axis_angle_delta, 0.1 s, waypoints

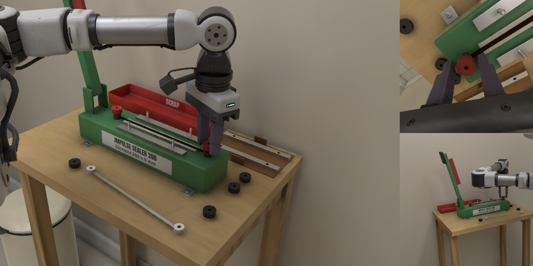R 688 -73 90, 0 0 -100, 52 86 0, 31. Base. Camera 76 -327 487, 79 36 -49, 43 -90 5

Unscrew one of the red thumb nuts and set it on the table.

position: 0.0 0.0 0.0; rotation: 0.00 0.00 -1.00 10.5
base: 0.0 0.0 0.0
